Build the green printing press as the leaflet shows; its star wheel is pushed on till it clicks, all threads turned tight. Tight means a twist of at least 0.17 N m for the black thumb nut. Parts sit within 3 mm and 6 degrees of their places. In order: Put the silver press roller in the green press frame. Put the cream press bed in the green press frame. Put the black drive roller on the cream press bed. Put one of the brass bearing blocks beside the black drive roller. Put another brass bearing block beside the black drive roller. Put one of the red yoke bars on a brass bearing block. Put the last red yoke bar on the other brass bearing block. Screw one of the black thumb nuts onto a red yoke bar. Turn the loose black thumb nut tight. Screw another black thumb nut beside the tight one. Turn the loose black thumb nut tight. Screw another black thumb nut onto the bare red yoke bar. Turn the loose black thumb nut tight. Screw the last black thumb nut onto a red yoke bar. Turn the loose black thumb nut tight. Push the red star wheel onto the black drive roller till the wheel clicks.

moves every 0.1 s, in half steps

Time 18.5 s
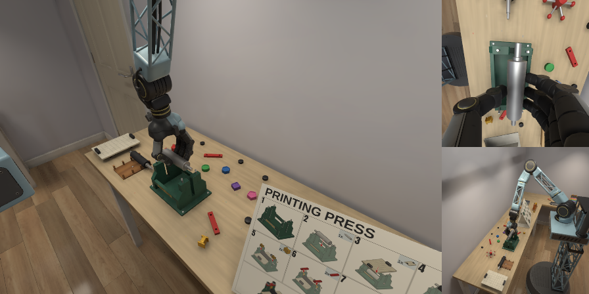C535 R456620409507600507569490572030t500473676i530526678m500526678r470526678e477450353

hold
R499500499
R499504499
R499508499
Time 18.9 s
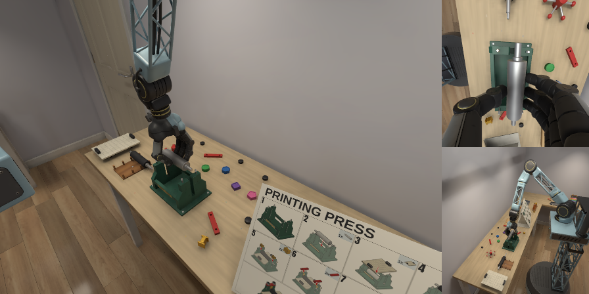C535 R456620409507600507569490572030t500473676i530526678m500526678r470526678e477451354

R499508499
R497508497
R497508497
R497508497
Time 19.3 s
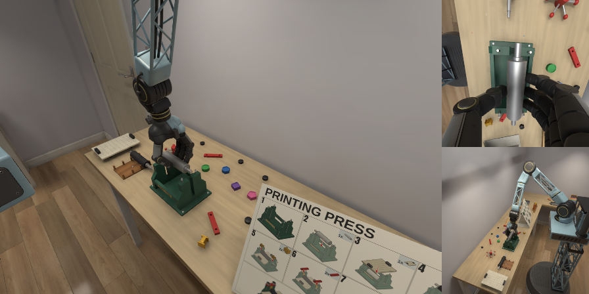C535 R456623409507600507569490572030t500473676i530526678m500526678r470526678e478452355

R499508499
R499508499
R500508497
R499508496501500501500
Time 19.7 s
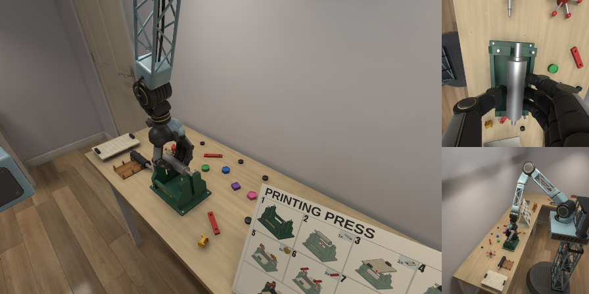C535 R456625408507600507569490572030t500473676i530526678m500526678r470526678e479455356

R497508497
R499510499
R500510500
R500508500
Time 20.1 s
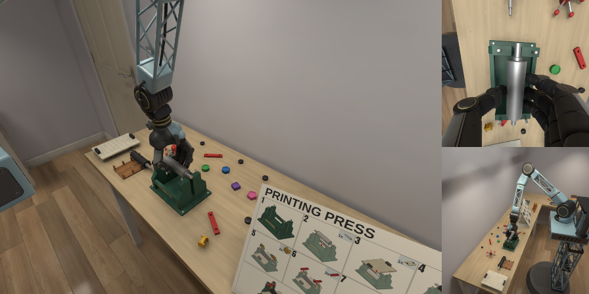C535 R455628408506600507569491572030t500473676i530526678m500526678r470526678e480457356

R499506499
R499508499
R500508500
R500508500
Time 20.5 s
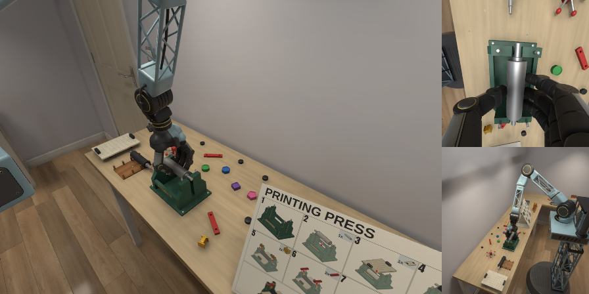C535 R455630408506600507569491572030t500473676i530526678m500526678r470526678e481459357

R499508499
R501506499
hold
hold
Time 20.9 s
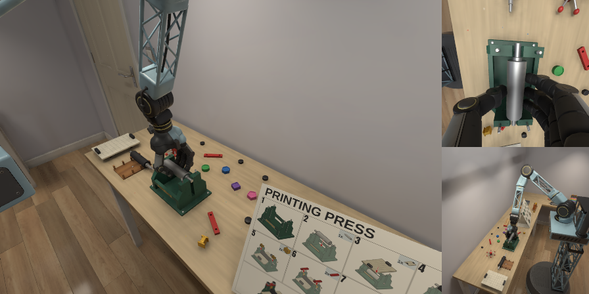C535 R455632408506600507569491572030t500473676i530526678m500526678r470526678e482461357

hold
R499514501
R499532501
R500542500e521548507
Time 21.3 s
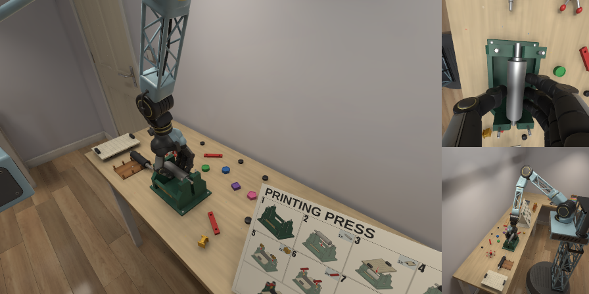C535 R455635408506600507569491572030t500473676i530526678m500526678r470526678e483464359

R500540500
R500538500
R499536501
R500528500
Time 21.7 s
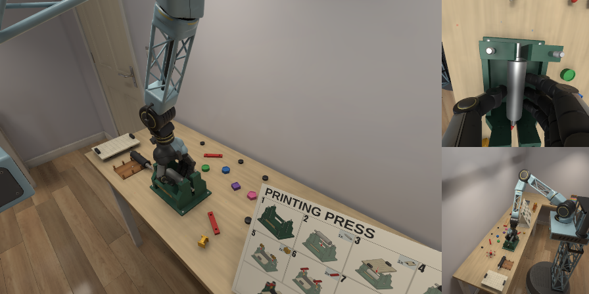C535 R455644408506600507569491572030t500473676i530526678m500526678r470526678e487474361

R500520500t500514495i500492497m500493498r500492497
R500512500t500505498i500497499m500498499r500497499
R500508500t500499500i500501500m500501500r500501500
hold
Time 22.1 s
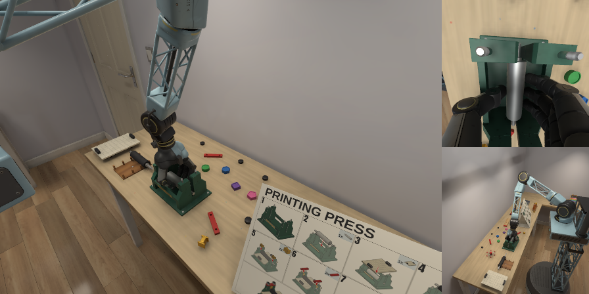C535 R455648408506600507569491572032t500471676i530526678m500527678r470527678e488477361

Ri500501500m500501500r500501500
Rt500499500i500502500m500502500r500502500
Rt500497500i500503500m500503500r500503500
R500494500m500502500
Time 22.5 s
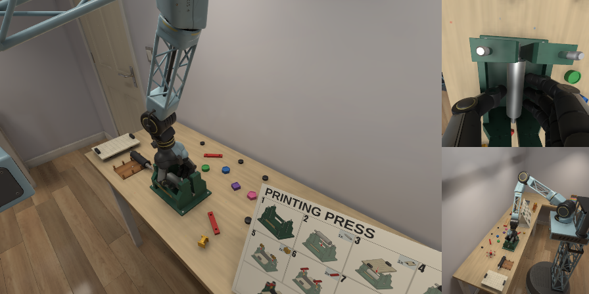C535 R455647408506600507569490572035t500470676i530528678m500528678r470528678e488477361

R499468499e492470491
R499438499e479438487
R500412500e464408482
R497398503e451396481
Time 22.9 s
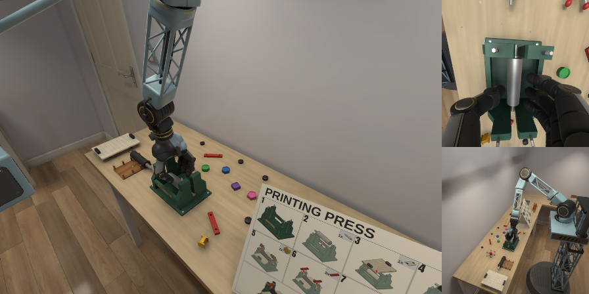C535 R455636408506600507569490572038t500468676i530530678m500529678r470530678e484465359

R480402519e444404490
R457416536499500501500t500498500i500502500m500502500r500502500e446428507
R435440554t500495500i500505500m500506500r500505500e454460527
R424460565496500501500t500491500i500509500m500509500r500508500
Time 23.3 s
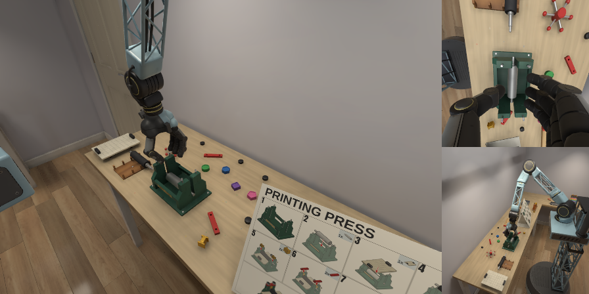C535 R449619413506600507569490572040t500467676i530531678m500530678r470531678e473449359

R418476571t500489500i500511500m500511500r500510500
R415484573497500503500t500488500i500511500m500511500r500511500
R414490572t500488500i500511500m500511500r500512500
R417492572t500488500i500512500m500512500r500512500
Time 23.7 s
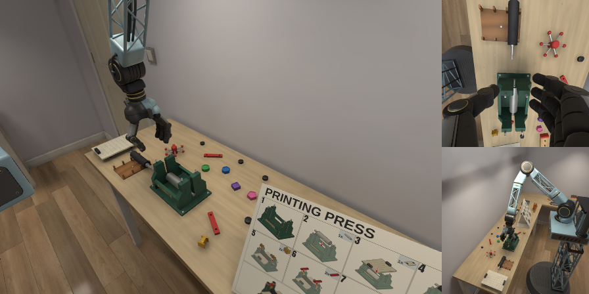C535 R429614430505600505569493572067t500454676i530544678m500544678r470544678e465450372

R417496572499500501500t500488500i500512500m500512500r500512500
R414500572t500487500i500512500m500512500r500512500
R415504573500498503500t500487500i500512500m500512500r500512500
R415508571500498503500t500490500i500509500m500509500r500509500
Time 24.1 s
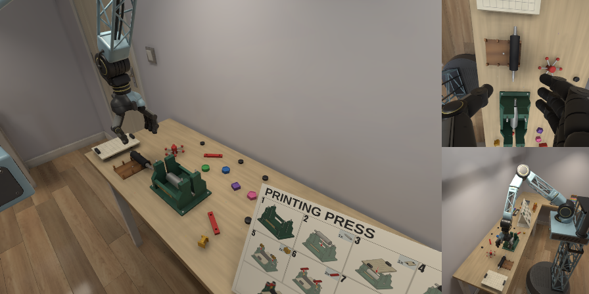C535 R413613444504600504569494572091t500442676i530557678m500557678r470557678e458457386

R418510571500500503500
R417512572
R417514572499500501500
R415518571499500501500
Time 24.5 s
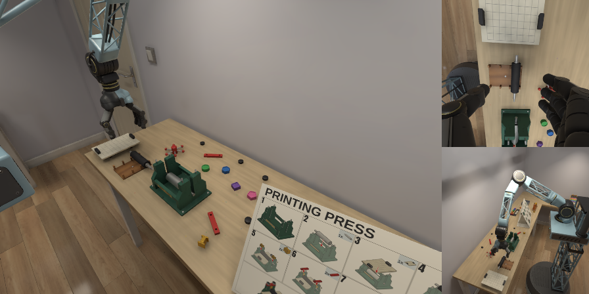C535 R393616461503600502569497572105t500435676i530563678m500563678r470563678e449466400

R417524569
R418528568500500503500
R420536566
R422544566
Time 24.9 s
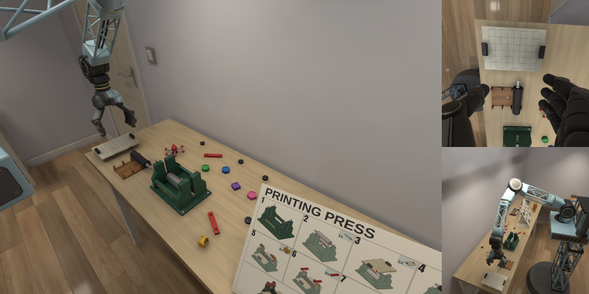C535 R375622475501600501569499572106t500434676i530564678m500564678r470563678e438479412

R430554562500500500500
R437564555
R455570537501500501500e451566536
R476566521e468550522
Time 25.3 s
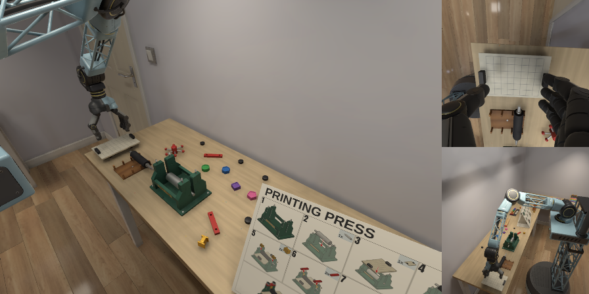C535 R362634486501600499569500572106t500434676i530564678m500564678r470563678e425495422

R491538508
R500512503501500501500
hold
hold
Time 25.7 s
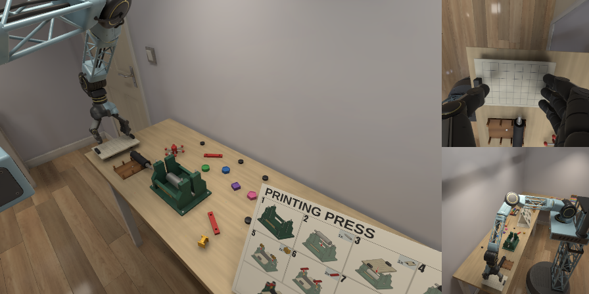C535 R360641488500600500569500572106t500434676i530564678m500564678r470563678e424499424

R503512483
R502524470500498500500
R502534476
R500534492t500499500i500501500m500501500r500501500
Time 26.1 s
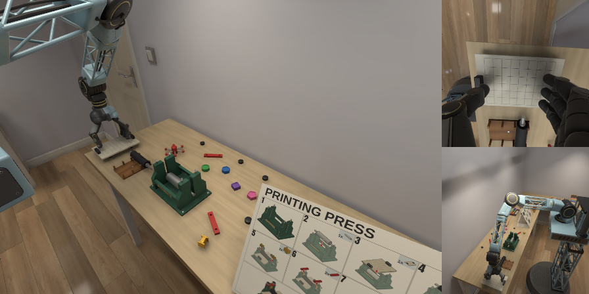C535 R361645484500600500569500573106t500434676i530564678m500564678r470563678e424500424

R499526499t500495500i500505500m500505500r500505500
R500516500t500490500i500508500m500508500r500508500
R501506499t500485499i500510500m500510500r500510500
Rt500482498i500513499m500511500r500513499
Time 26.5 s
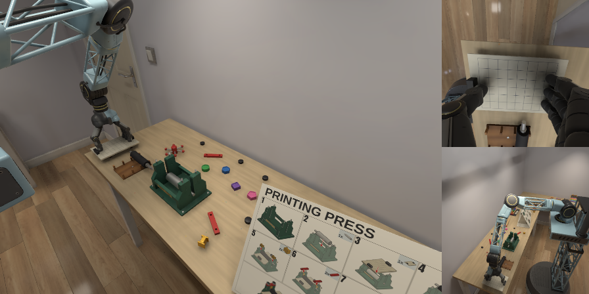C535 R361649484500600500569500573118t500429677i530571678m500571678r470570679e424503424

R499504499500500500500t500481497i500514499m500511500r500514499
Rt500476495i500513499m500517499r500514499
Rt500477495i500509500m500525497r500509500
Rt500481497i500507500m500529495r500506500
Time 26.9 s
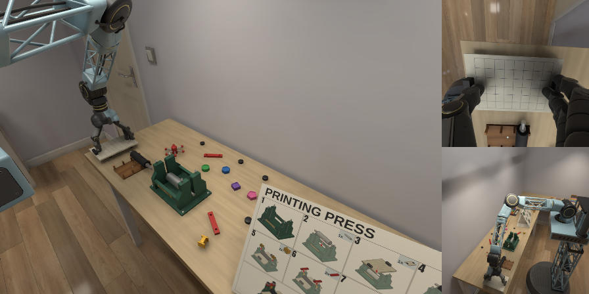C535 R361648484501600501569498573121t500423678i530585678m500567682r470588678e423502425

Rt500484497i500509499m500533492
Rt500485497i500508499m500537488
Rt500483495m500540485
R503512497t500480493m500541483
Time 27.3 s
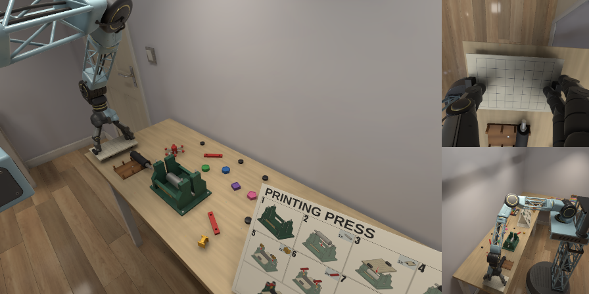C535 R360647484500600500569500573122t500426682i530594677m500572685r470590678e424502424

R503512497t500477491i500499500m500541481
Rt500475490i500499500m500541480
Rt500473489i500498500m500545476
R504502499t500471489i500497501m500547474
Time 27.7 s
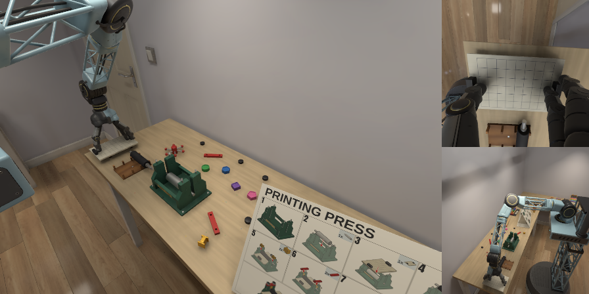C535 R360647484500600500569500573122t500426681i530594677m500572687r470590678e424502424

R506474497t500470488i500497501m500549472
R513442490t500469487i500496501m500548472
R529414478t500468487m500546474
R546410464t500467486i500497501m500543476
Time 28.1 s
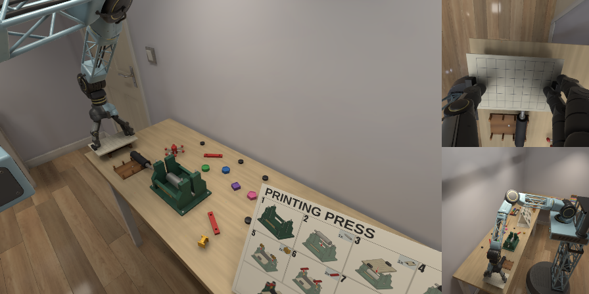C535 R363638482500600500569500573122t500425680i530590678m500571684r470590678e428493421

R563424453t500467486m500547475e553418454
R572438445t500466486m500548476
R576450438t500466485m500548477
R580458436m500551477
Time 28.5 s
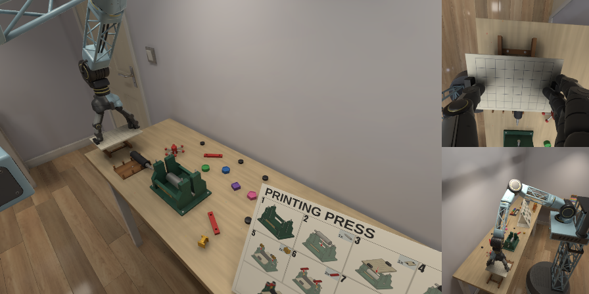C535 R378624470500600501569499573121t500424680i530589679m500568681r470590678e440477410

R583464436t500466485m500553477
R582468435m500556475
R583472434t500465484m500558473
R586476434t500464484i500500499m500560471
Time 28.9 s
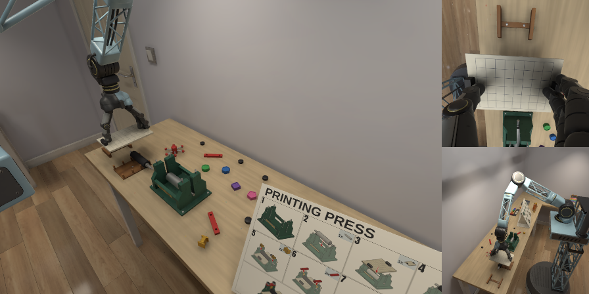C535 R395617457500600501569499573121t500424680i530589679m500569682r470590678e453467397

R586480434
R585482432t500462483e545460432
R585484432i500501500e541462430
R585486432t500460482m500559469
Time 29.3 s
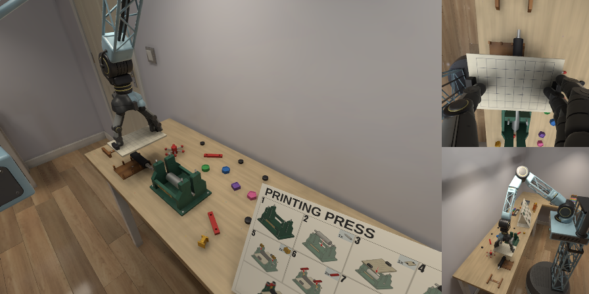C535 R414614442500600501568499573122t500426680i530589678m500571682r470590678e463458382

R586490434t500459481
R588492432
R586492434500502500500t500458480
R585494432t500457480
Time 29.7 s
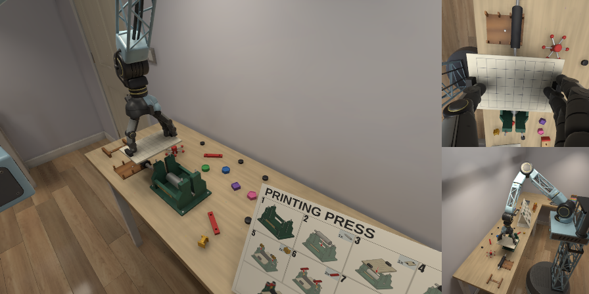C535 R432612428500600501569499573122t500426680i530589678m500571682r470590678e472453366

R585498432t500456479
R585502432
R585510435t500455478
R572522442i500501500
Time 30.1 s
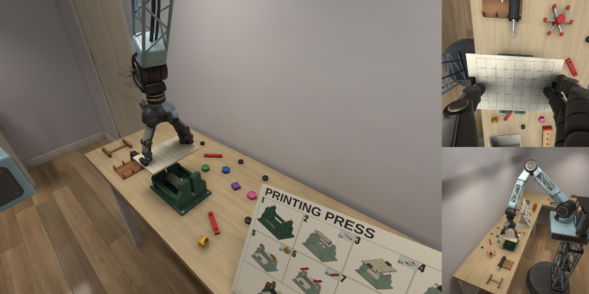C535 R451613414500600501569499572122t500425680i530589678m500570683r470590678e479451350

R543544464t500455477
R516550488t500455477m500561468
R503530500t500454476
hold
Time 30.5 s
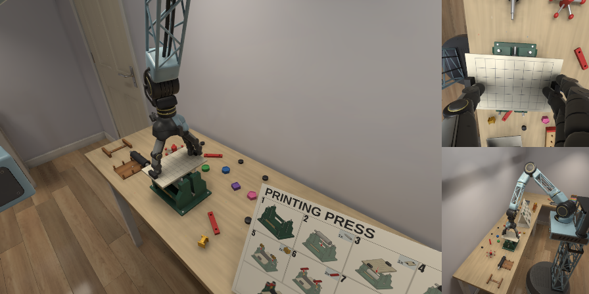C535 R456621409500600501569500572122t500424680i530590678m500569683r470590678e484457349

Rt500453475
hold
Rt500454474
R497498500
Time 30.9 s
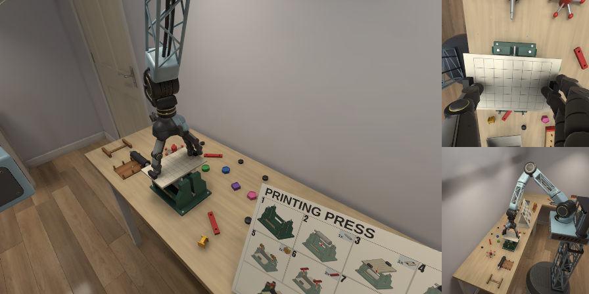C535 R457621409500600501569499572122t500421680i530590678m500566684r470590678e483457349

R496500496
R494502494
R494504494501498499500t500454474
R497506494
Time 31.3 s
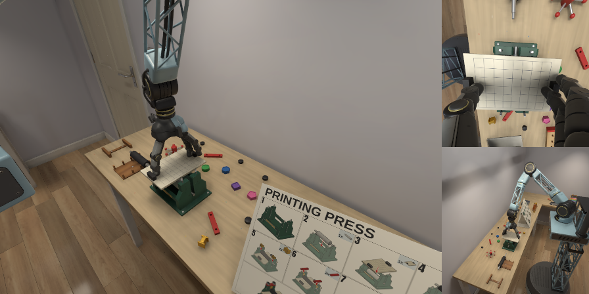C535 R456622408500600501569499573122t500421680i530590678m500566684r470590678e483457350

R499508496
R500508500
R500508500
R500508500
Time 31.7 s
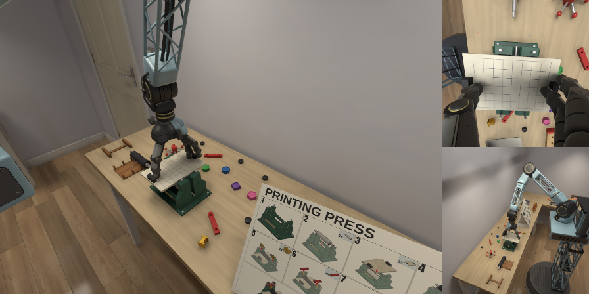C535 R456624408501600501568498573122t500420680i530590678m500565684r470590678e483458351

R499508499
Rt500455473i500501499
hold
R500496500
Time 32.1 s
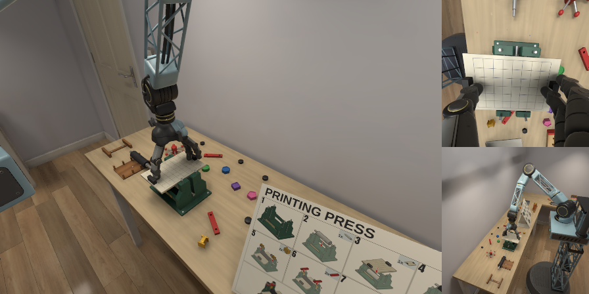C535 R456626408501600501568499573122t500420679i530590678m500565684r470590678e484459351

Rt500454474
R500502500
R500518500t500454473
R500536500
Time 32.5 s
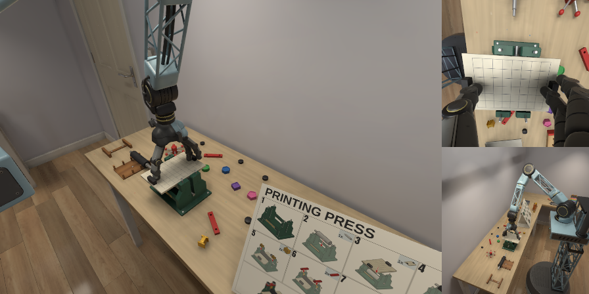C535 R456627408501600501568498573122t500419679i530590678m500564684r470590678e484460352

R500544500
R500544500
R500532500i500500501
R499520499
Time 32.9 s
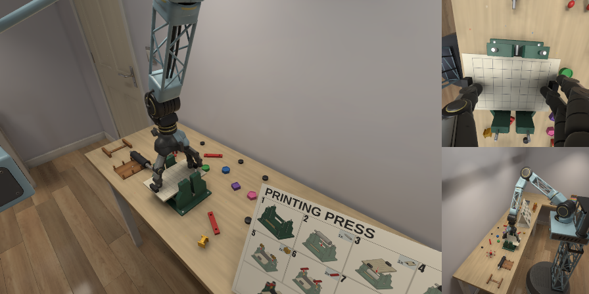C535 R456636408501600501568499573122t500419679i530590678m500564684r470590678e486468357

R500510500
R500504500
R500502500i500499500
hold
